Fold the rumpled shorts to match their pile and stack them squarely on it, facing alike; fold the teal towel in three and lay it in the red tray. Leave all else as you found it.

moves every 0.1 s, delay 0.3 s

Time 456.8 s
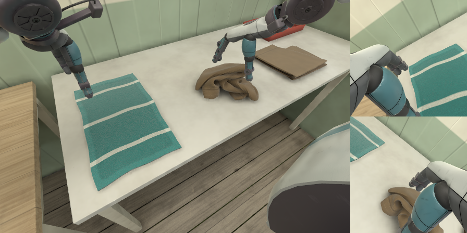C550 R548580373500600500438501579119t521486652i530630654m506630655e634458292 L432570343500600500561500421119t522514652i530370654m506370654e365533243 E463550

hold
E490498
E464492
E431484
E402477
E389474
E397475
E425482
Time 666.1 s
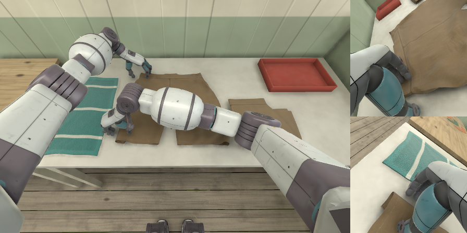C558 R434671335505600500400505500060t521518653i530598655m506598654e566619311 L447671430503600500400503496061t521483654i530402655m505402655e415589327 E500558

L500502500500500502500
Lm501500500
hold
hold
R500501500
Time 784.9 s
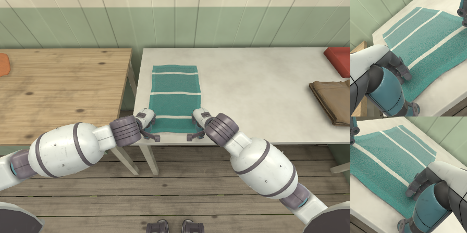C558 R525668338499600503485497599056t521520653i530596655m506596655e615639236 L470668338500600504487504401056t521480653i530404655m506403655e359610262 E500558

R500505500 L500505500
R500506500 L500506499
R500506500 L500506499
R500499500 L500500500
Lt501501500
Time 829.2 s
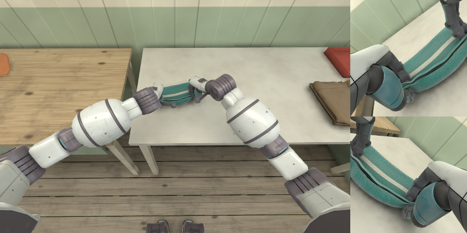C558 R523667387494599513459486590005t522549651i528574654m506574654e606636267 L478667377500599515501515401003t523450651i527426654m506427653e381621278 E500558

R502472512502499501500 L500473511502499500500e501492512
R503473514502499501500 L501473513502499500500i502523491m500510496e503493512
R503476514502499501500i501476490 L501476512502499500500
R504476516 L502476514i501524491
R505479516501500501500 L504479514502499500500t502472487
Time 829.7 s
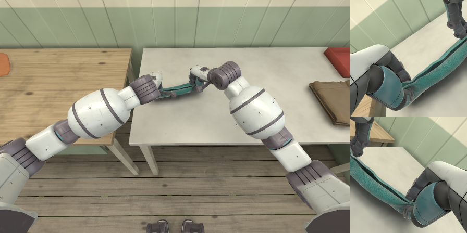C558 R524653392492598517458482589004t522549651i528574654m506573654e607632273 L478653382500598518502518402003t523450651i527425654m506427654e381617284 E500558

R507481517501499501500 L506481516
R509481518 L508481517i498524490m501510495
R511481519502499501500 L510481517501499501500
R512482519 L512482518502499501500e514493519
R515483520 L514484519
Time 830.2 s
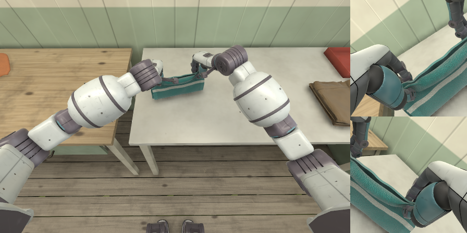C558 R526641400491598519457479588004t522549651i527574654m506574654e607628280 L480641389500598521504521402003t524450651i531426655m505428654e384615290 E500558

R516483521501499500500 L515483520502499500500t502471487
R518485522502499501500 L517486521
R518487523 L518487522501499500500
R518489522 L518488521501499500500
R516491519501499500500 L516490518m501511496
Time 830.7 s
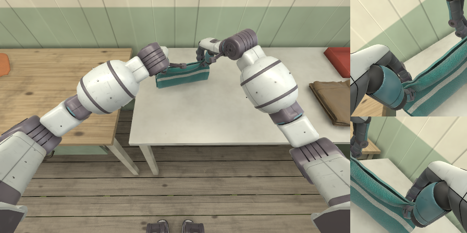C558 R532631411490597520456477587004t522549651i527574654m506574654e609622288 L486632399499597523505523403003t524450651i529426655m506428654e392612300 E500558

R513494514 L513494514502500500500
R509495510 L509496510
R505497505 L504498504t502470486m500511495e504497505
L501499501e500497503
R500501500501500500500
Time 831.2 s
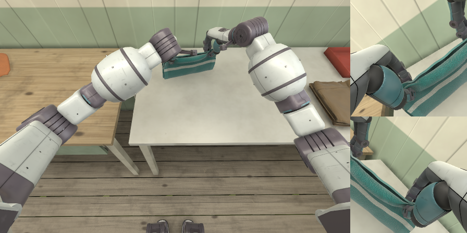C558 R540626421488597522455475586004t522549651i527574654m506574654e610616293 L495626409499597524506524403003t524450651i529426655m506428654e403610308 E500558

R500500500 Li500525490
hold
hold
L500500500
hold
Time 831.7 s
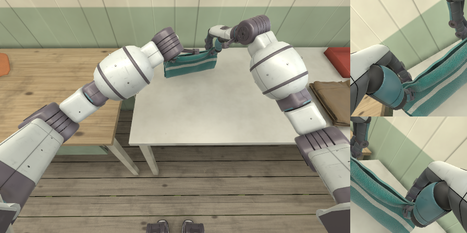C558 R542625423488597523455475586004t522549651i527574654m506574654e611615294 L496626410499597525506525403002t524450651i530426655m505428654e404609309 E500558

hold
hold
R500500500
hold
hold
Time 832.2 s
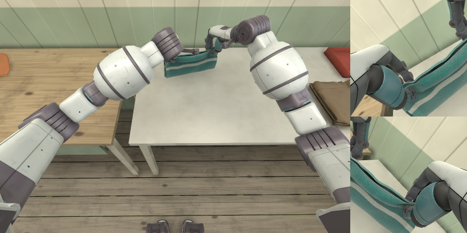C558 R542625423488597523455475586004t522549651i527574654m506574654e611615294 L496626410499597525506525403002t526450652i533427655m506429654e404609309 E500558

hold
hold
hold
hold
hold
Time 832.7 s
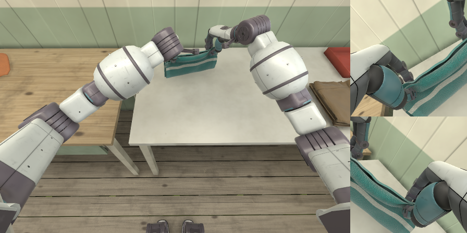C558 R542625423488597523455475586004t522549651i527574654m506574654e611615294 L496626410499597525506525403002t526450652i533427655m506429654e404609309 E500558

hold
hold
hold
B500499500
B501497500
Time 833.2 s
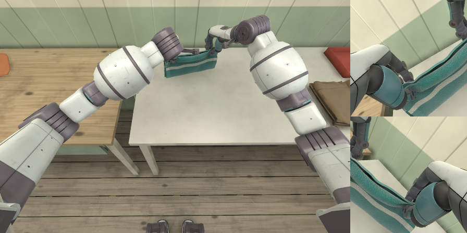C558 R542625423488597523455475586004t522549651i527574654m506574654e611615294 L496626410499597525506525403002t526450652i533427655m505429654e404609309 E500558

B501494500
B501492500
B501491500
B502489500
B502487500
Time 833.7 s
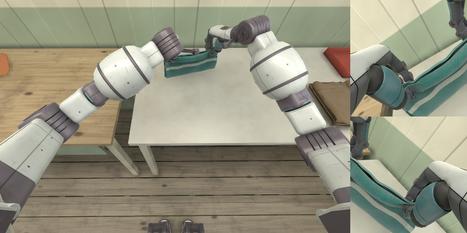C558 R542625423489597523455475586004t522549651i527574654m506574654e611615294 L496626410499597525506525403002t526450652i533427655m506429654e404609309 E500558

B502485500
B503484500
B503482500
B503480500
B504478500
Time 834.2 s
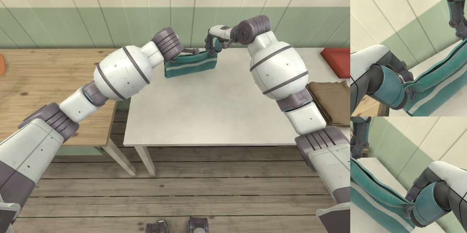C558 R542625423489597523455475586004t522549651i527574654m506574654e611615294 L496626410499597525506525403002t526450652i533427655m506429654e404609309 E500558

B504476500
B504474500
B504473500
B505472500
B505470500
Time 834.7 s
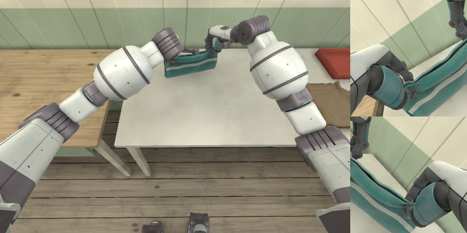C558 R542625423489597523455475586004t522549651i527574654m506574654e611615294 L496626410499597525506525403002t526450652i533427655m506429654e404609309 E500558

B505469500
B505467500
B505466500
B506465500
B506464500
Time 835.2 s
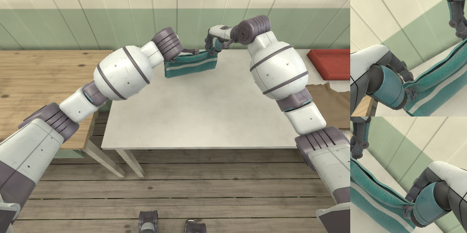C558 R542625423489597523455475586004t522549651i527574654m506574654e611615294 L496626410499597525506525403002t526450652i533427655m506429654e404609309 E500558

B506463500
B506462500
B506461500
B506460500
B507459500
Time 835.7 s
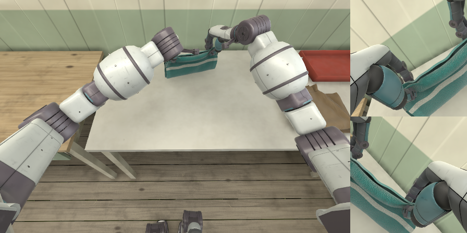C558 R542625423489597523455475586004t522549651i527574654m506574654e611615294 L496626410499597525506525403002t526450652i533427655m506429654e404609309 E500558

B507459500
B507459500
B507458500
B507457500
B507457500
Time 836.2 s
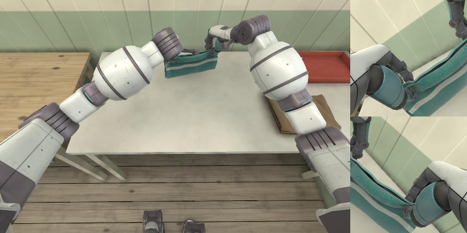C558 R542625423488597523455475586004t522549651i527574654m506574654e611615294 L496626410499597525506525403002t526450652i533427655m506429654e404609309 E500558

B507457500
B507457500
B507457500
B507458500
B506458500
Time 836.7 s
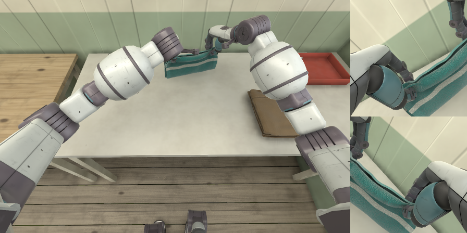C558 R542625423488597523455475586004t522549651i527574654m506574654e610615294 L496626410499597525506525403002t526450652i533427655m506429654e404609309 E500558

B506458500
B507458500
B507458500
B507459500
B506459500
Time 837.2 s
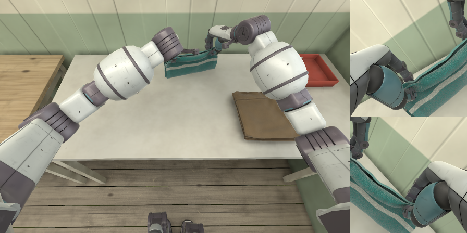C558 R542625423488597522455475586004t522549651i527574654m506574654e611615294 L496626410499597525506525403002t526450652i533427655m506429654e404609309 E500558

B506460500
B506461500
B506462500
B506463500
B506464500
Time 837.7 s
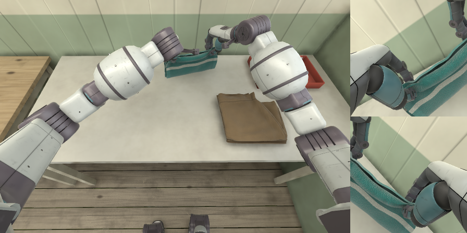C558 R542625423488597522455475586004t522549651i527574654m506574654e611615293 L496626410499597525506525403002t526450652i533427655m506429654e404609309 E500558

B506466500
B506467500
B505468500
B505469500
B505470500
